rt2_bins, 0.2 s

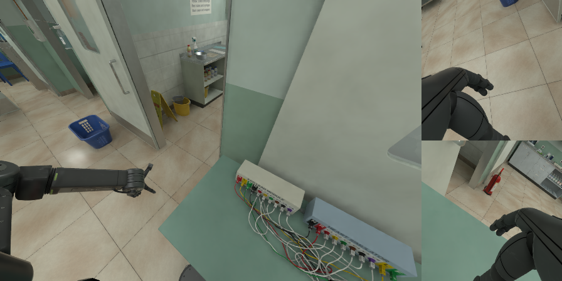R 30 -640 160, 11 -13 -99, -60 -80 4, 80, tips 12 -7 104, 20 85 105, 5 86 105, -8 34 55, -18 33 50. L 432 310 172, 9 -29 -95, -25 -93 26, 80, tips 13 7 104, 20 -86 105, 5 -86 105, -8 -33 56, -18 -33 50. Base. Camera 133 -1 814, 70 0 -71, 1 -100 0

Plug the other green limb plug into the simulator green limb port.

0 120 134 137 128 128 128 0 128 128 128 128 129 128 128 128 128 128 128 128 128 128 128 128 128 128 128 128 128 0 128 128 128 128 127 128 128 128 128 128 128 128 128 128 128 128 128 128
